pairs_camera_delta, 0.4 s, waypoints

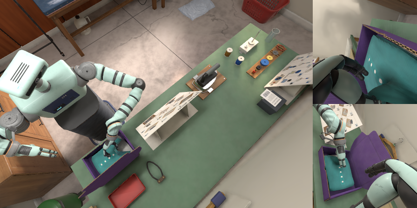R -528 228 753, 10 37 92, 97 17 -18, 81, tips 13 -10 103, 18 89 104, 3 90 105. L -270 295 977, 29 72 63, 77 -57 30, 46, tips 12 -10 104, 17 -68 105, 3 -68 106. Base. Camera 1078, -5 -36 -93

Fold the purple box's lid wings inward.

R: position x=+0 y=+0 z=+0 thumb thumb_x=+0 thumb_y=+0 thumb_z=+0 index index_x=+0 index_y=+0 index_z=+0 middle middle_x=+0 middle_y=+0 middle_z=+0 | L: position x=+16 y=-24 z=-17 rotation rx=+4.8 ry=+5.1 rz=-2.2 grip=+1 thumb thumb_x=+0 thumb_y=+0 thumb_z=+0 index index_x=+0 index_y=+0 index_z=+0 middle middle_x=+0 middle_y=+0 middle_z=+0 | base forward=+0 left=+0 turn_left=+0.0
